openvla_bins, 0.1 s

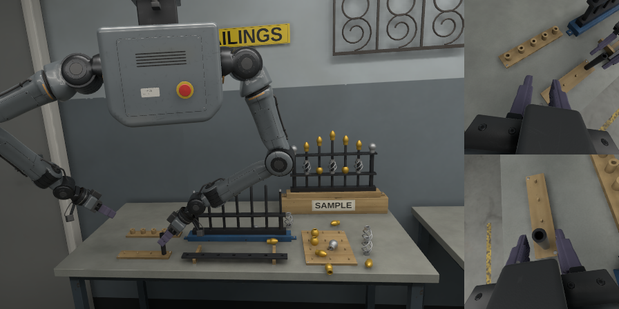R -267 333 1378, -66 71 26, 13 -24 96, 43. L -489 235 1406, 60 54 59, 62 15 -77, 29. Base. Camera 1468, -6 -97 -24

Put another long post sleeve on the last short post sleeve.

128 128 128 128 128 128 8 128 128 128 128 128 128 79 128 128 128
